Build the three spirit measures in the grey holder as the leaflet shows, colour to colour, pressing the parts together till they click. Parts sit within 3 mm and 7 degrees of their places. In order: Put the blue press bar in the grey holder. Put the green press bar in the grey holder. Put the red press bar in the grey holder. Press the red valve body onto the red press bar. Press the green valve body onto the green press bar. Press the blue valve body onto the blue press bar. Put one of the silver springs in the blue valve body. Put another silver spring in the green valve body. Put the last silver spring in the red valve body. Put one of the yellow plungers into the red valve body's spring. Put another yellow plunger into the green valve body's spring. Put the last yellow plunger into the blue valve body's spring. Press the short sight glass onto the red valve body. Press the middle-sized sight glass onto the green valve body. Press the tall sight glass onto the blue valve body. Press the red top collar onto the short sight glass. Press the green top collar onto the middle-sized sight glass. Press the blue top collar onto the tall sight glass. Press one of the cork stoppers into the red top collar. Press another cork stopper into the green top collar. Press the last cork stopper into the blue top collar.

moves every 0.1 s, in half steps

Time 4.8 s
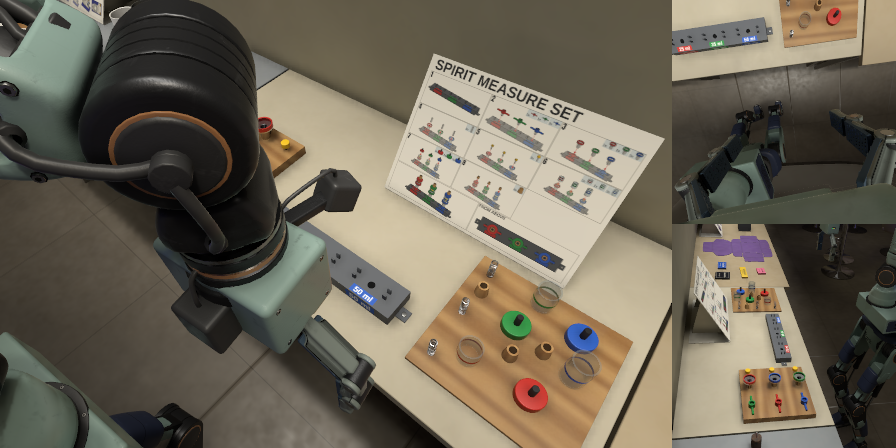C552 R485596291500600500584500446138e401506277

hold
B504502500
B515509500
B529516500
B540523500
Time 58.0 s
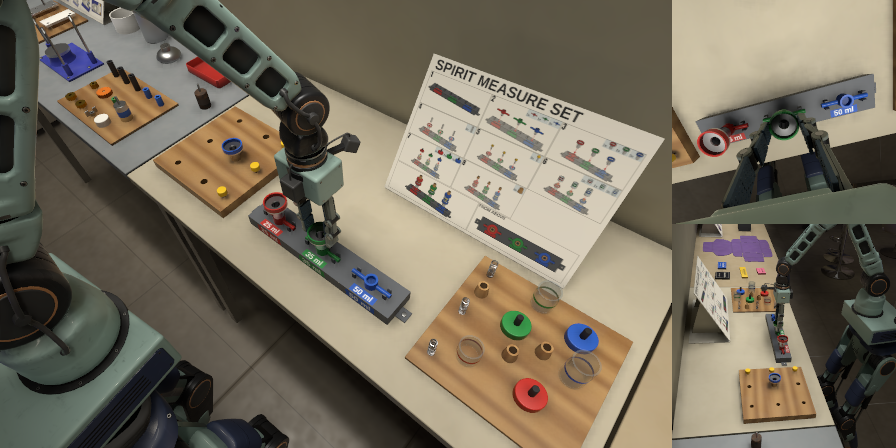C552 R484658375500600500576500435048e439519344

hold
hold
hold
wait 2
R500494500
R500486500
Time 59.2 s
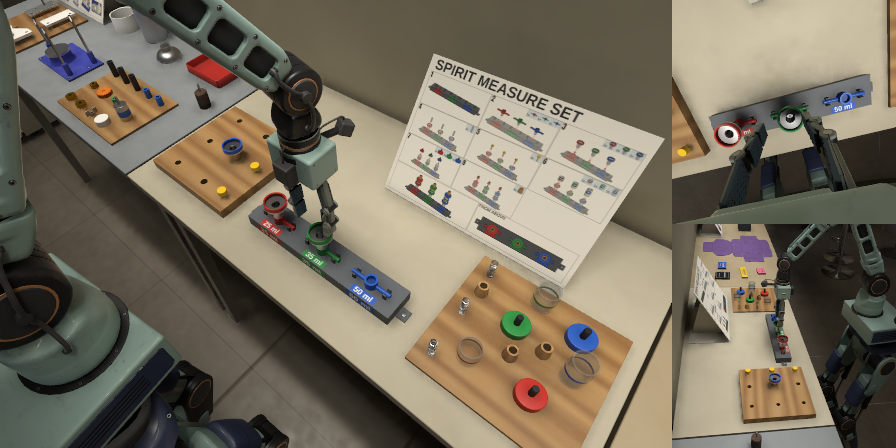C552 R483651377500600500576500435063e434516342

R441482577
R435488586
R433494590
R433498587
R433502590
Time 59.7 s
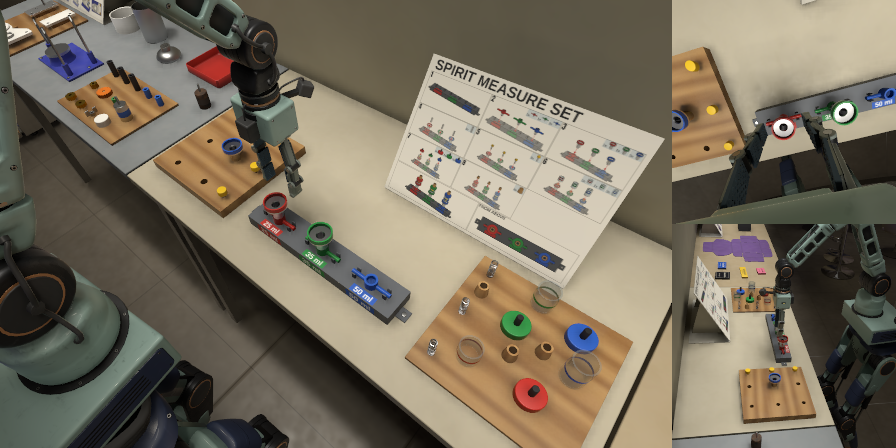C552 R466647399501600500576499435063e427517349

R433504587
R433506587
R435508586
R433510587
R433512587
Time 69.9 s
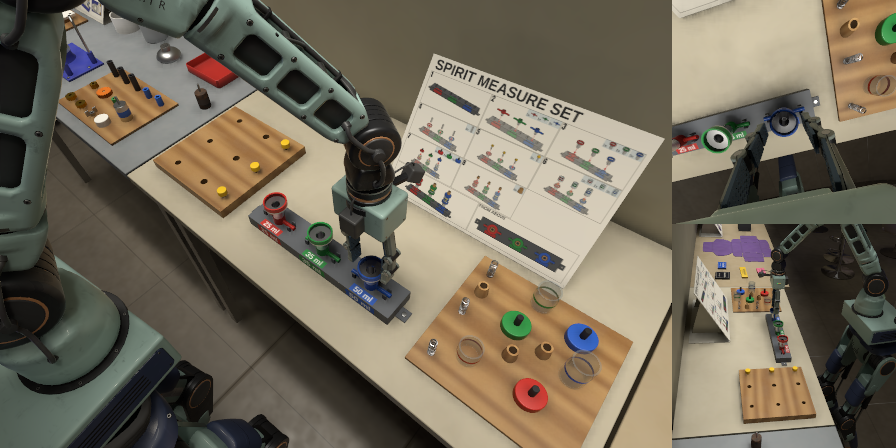C552 R508655355500600500576500434060e449521337

R512468485500504500500
R525466469500508500500
R543478442500510500500
R559494423501510502500
R566512415501512502500
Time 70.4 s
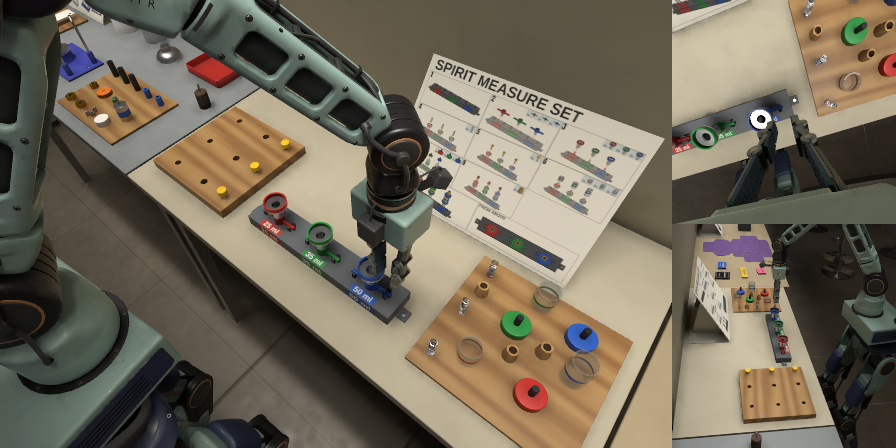C552 R515649346500600500572500430026e451521332

R565524414498514501500
R558532421499512498500
R553538431499508498500
R536534452
R520526475
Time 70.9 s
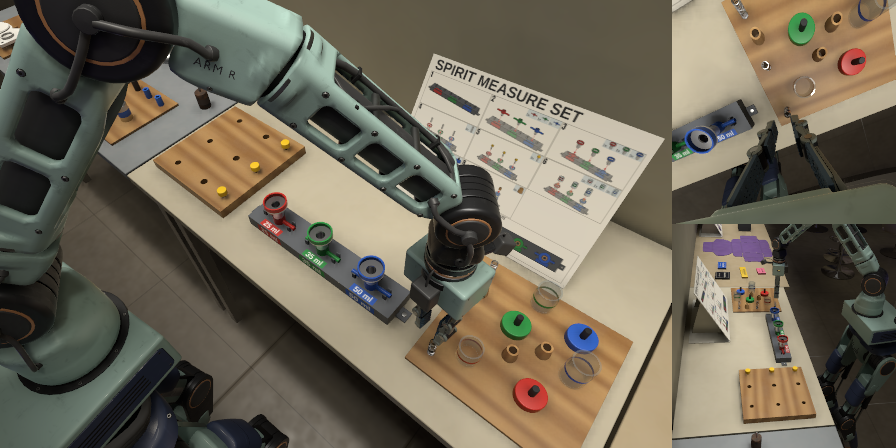C552 R531657324499600500565501424026e465530327

R506514491
hold
R500500500
hold
R500502500
R499512503
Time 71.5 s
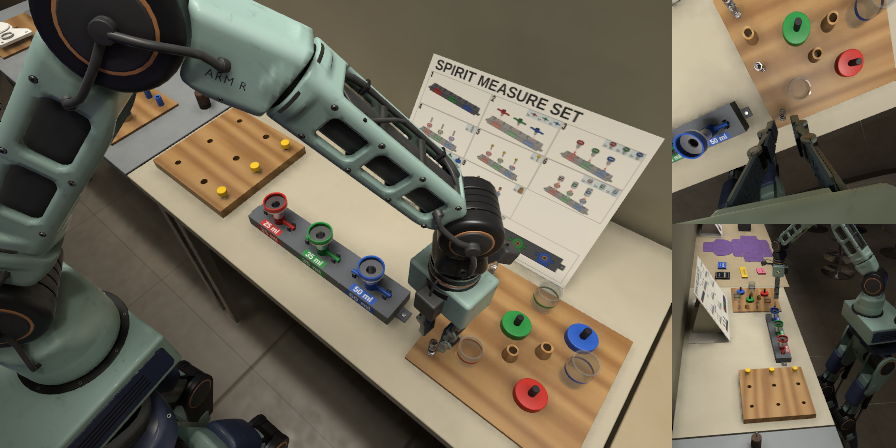C552 R532659323500600500565500424026e466531326

R499522506
R501530504
R499532503
R500526500
R500516500
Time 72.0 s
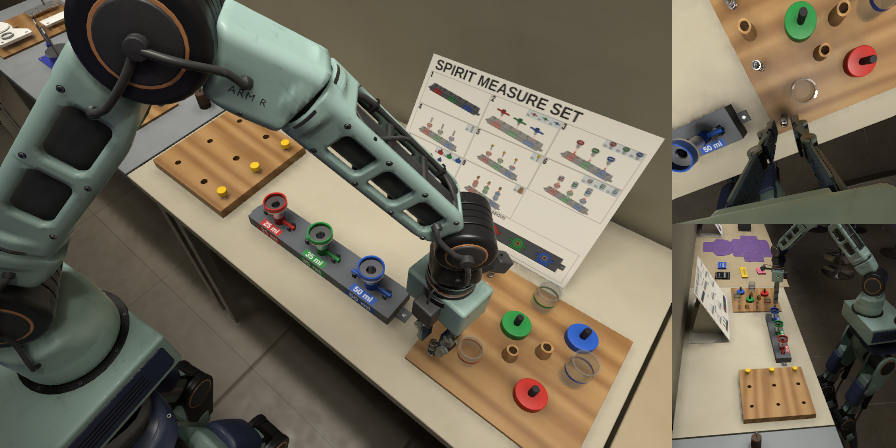C552 R532666324500600500565500424026e470534327

R500506500
hold
hold
R500500500500500500474
hold
hold
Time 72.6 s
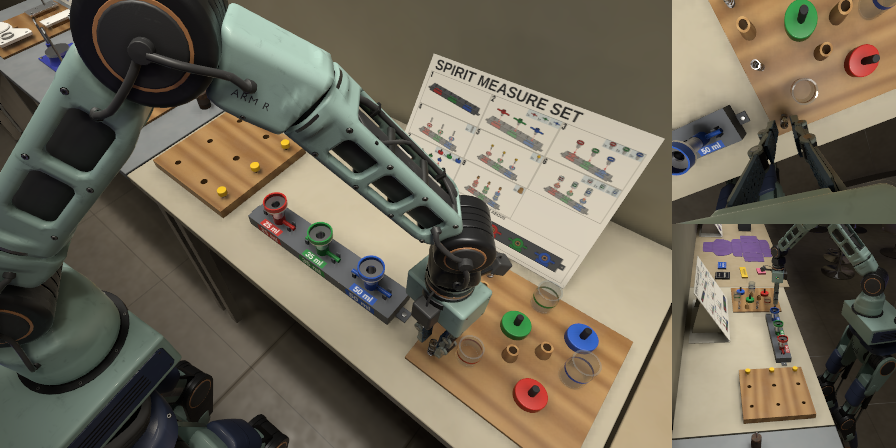C552 R532667324500600500565500424020e470535327

hold
hold
hold
hold
hold
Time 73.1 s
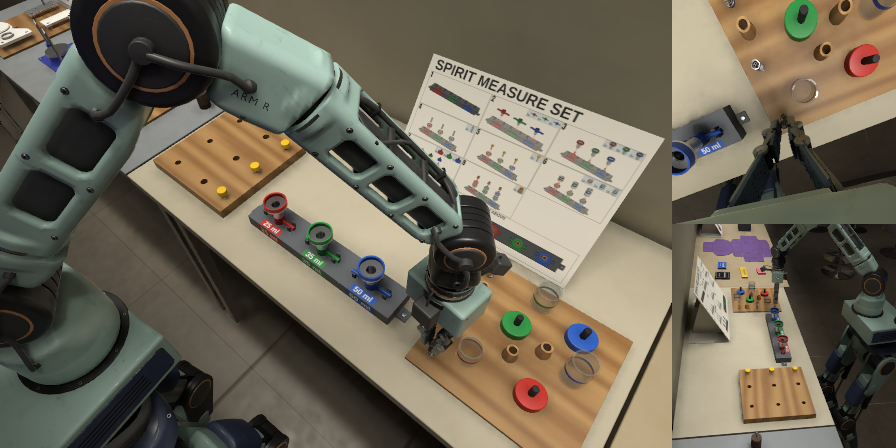C552 R532667324500600500565500424013e470535327

R500490500
R500482500
R500474500
R498468501
R493458507500498500500
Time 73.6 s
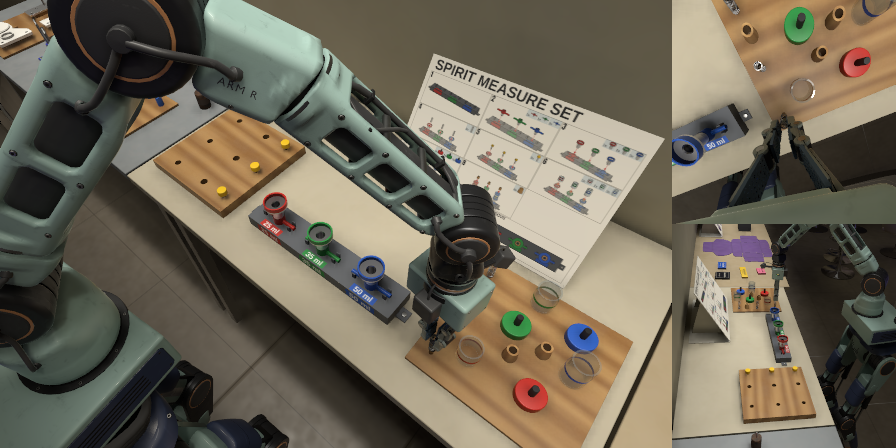C552 R532662324500600500565500424013e467532327

R486448519500496500500
R474438534500494500500
R463434549500492500500
R455442559499492503500
R451452564499492503500
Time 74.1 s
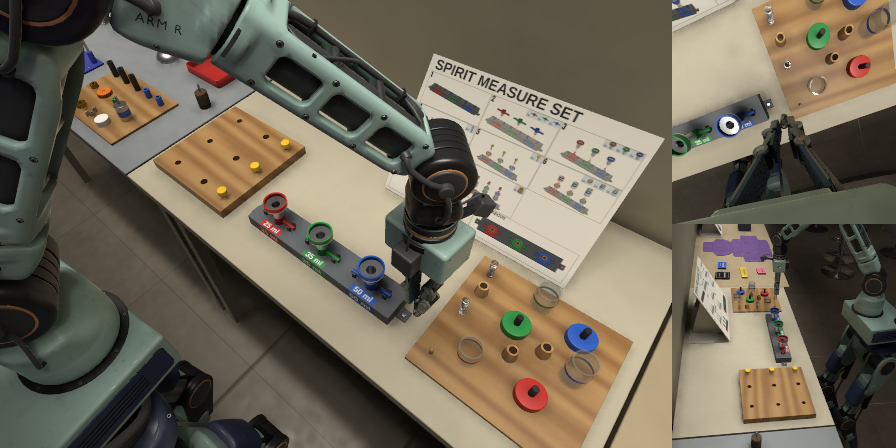C552 R525647332501600500569499427013e454522329

R448464570501490502500
R445476572501490502500
R449494567500492500500
R454510561500494500500
R469518540501496502500
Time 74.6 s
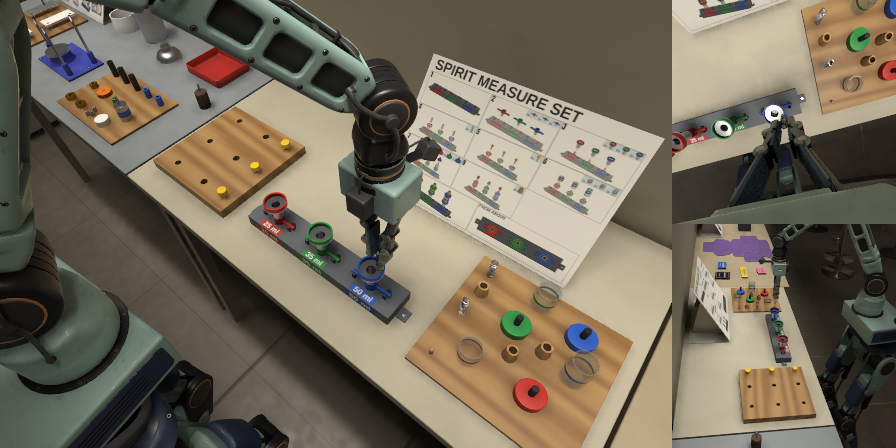C552 R510641352501600499575499433013e443517333

R484516520501496502500
R496510508
hold
hold
hold
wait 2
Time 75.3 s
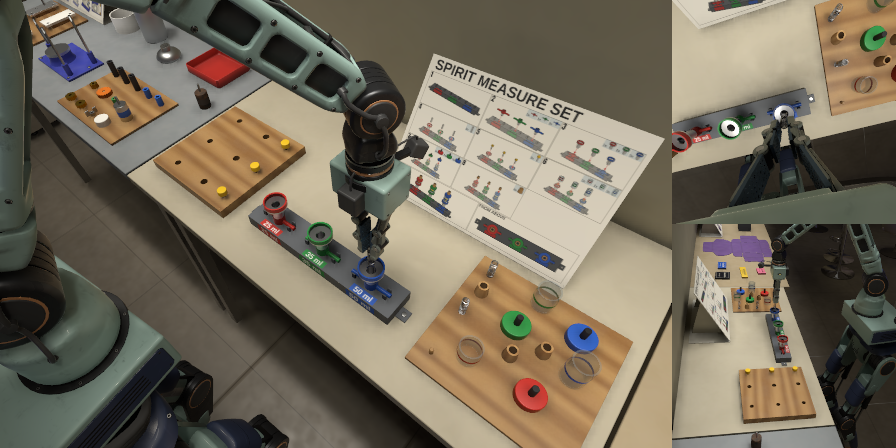C552 R508644355500600500576500435013e444517334

R501512497
R501524497
R500530500
R500532500
R500534500
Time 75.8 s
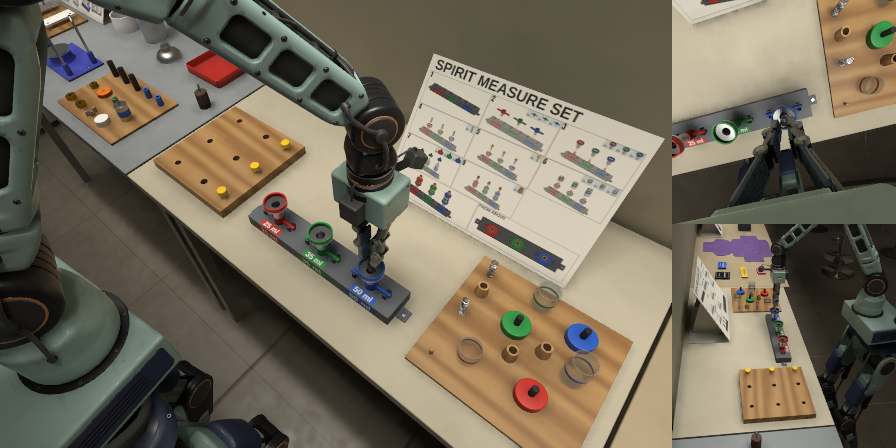C552 R508650355500600500576500435013e447519335

R500532500
R500524500
R502514499
R502506499
hold
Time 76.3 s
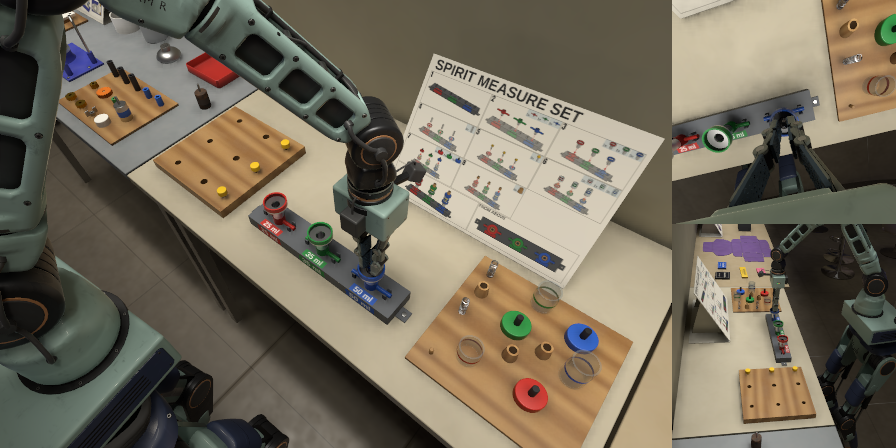C552 R508655355500600500576500435013e450522337

hold
R500500500500500500510
R500500500500500500508
hold
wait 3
R500494500
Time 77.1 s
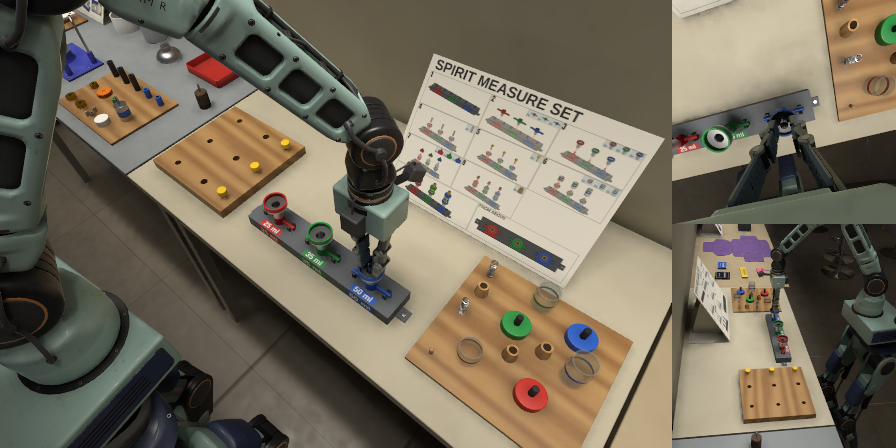C552 R508655355500600500576500435021e450522337

R500488500
R500484500
R502480499500500500505
R512474497
R528472491
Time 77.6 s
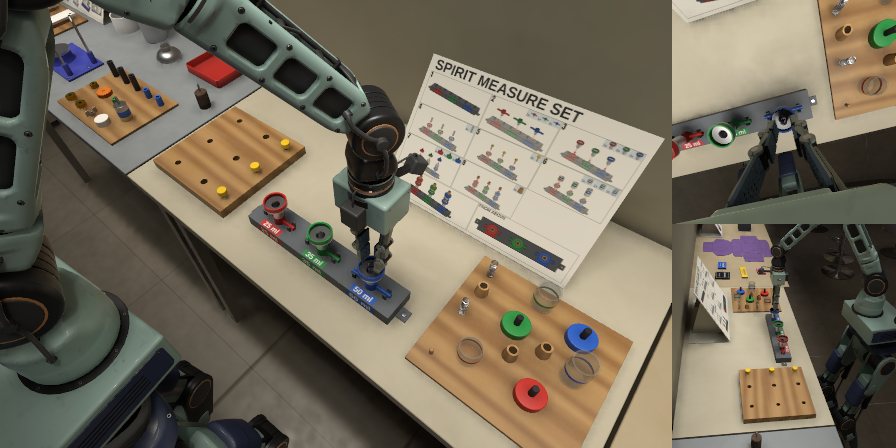C552 R509650354500600500576500435026e448520335

R553478482
R576490476
R589504472
R589516472
R589524472
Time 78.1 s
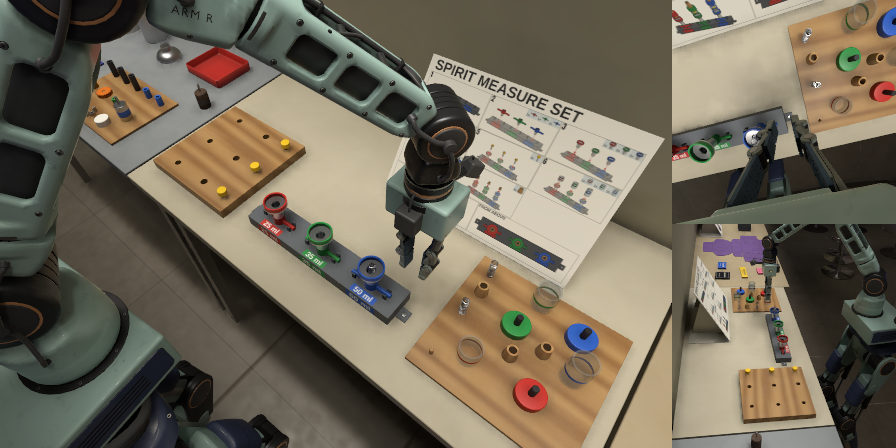C552 R526648349499600500576501435026e459527334

R588530473
R578534477e554556502
R566534480
R542528487
R523522492
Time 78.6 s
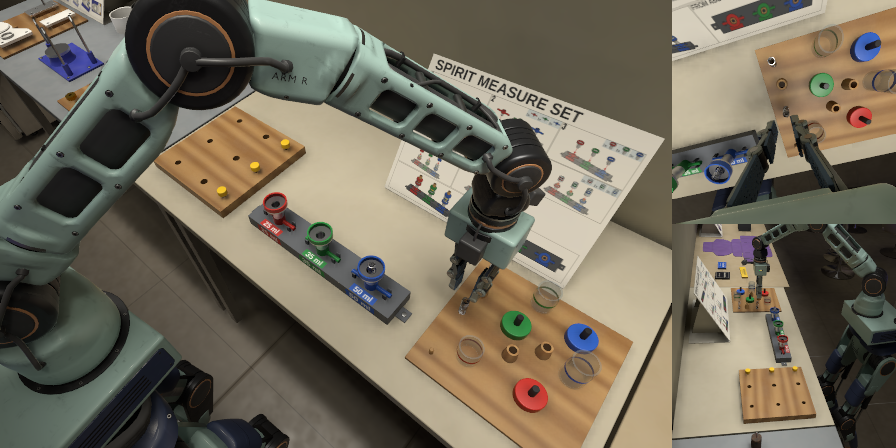C552 R548657343499600500576501435026e474542334

R509512499
hold
R498500501499500498500
hold
hold
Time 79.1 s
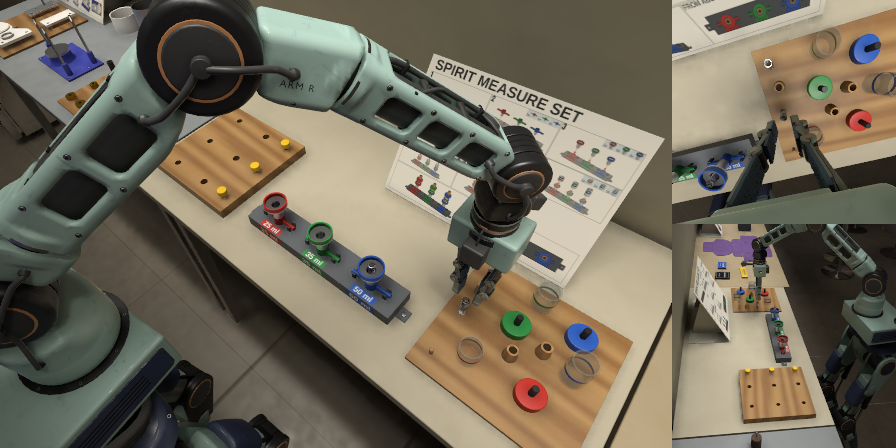C552 R549659342500600500576500435026e474542334

R500510500
R498522501
R498532501
R498532501
R500526500
